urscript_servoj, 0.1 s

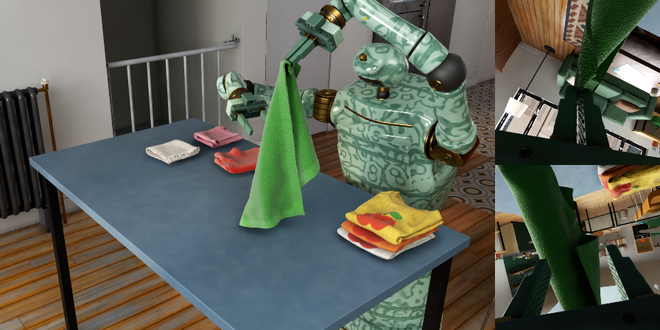R joints 114 66 -72 112 -60 58 -52, 548 -143 1029, 21 90 -37, -97 23 1, 60. L joints 164 13 -89 67 -116 102 -147, 613 39 1269, 78 -15 -61, -1 97 -25, 4. Torso joints 119. Base. Camera 1533 959 1553, -59 -70 -40, -76 65 0
servoj([1.9918, 1.1432, -1.2596, 1.9535, -1.0458, 1.0099, -0.9062]) # right
rq_move(116) # right
servoj([2.8564, 0.2338, -1.5548, 1.1717, -2.0273, 1.7761, -2.5586]) # left
rq_move(245) # left
set_torso([0.119])
set_base([0.000, 0.000, 0.0000])

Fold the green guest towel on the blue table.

servoj([1.9768, 1.0533, -1.2448, 1.8271, -1.0080, 1.1407, -1.0799]) # right
servoj([2.8304, 0.2818, -1.5253, 1.2504, -2.0120, 1.7433, -2.5537]) # left
rq_move(255) # left
set_base([0.000, 0.000, -0.0001])
